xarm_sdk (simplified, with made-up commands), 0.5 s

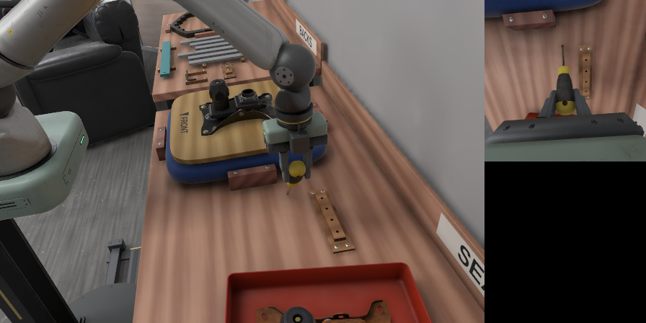R 626 -163 141, 0 0 -100, 100 1 0, 32. Base. Camera 492 -770 624, 4 81 -58, 99 -13 -11
arm.set_servo_cartesian([625.8, -163.3, 140.8, -179.9, 0.0, 90.7])
arm.set_gripper_position(246)
base.move(0.0, 0.0, 0.0)

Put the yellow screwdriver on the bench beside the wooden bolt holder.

arm.set_servo_cartesian([627.2, -224.4, 69.1, -180.0, 0.3, 90.9])
arm.set_gripper_position(221)
base.move(0.0, -0.2, 0.0)
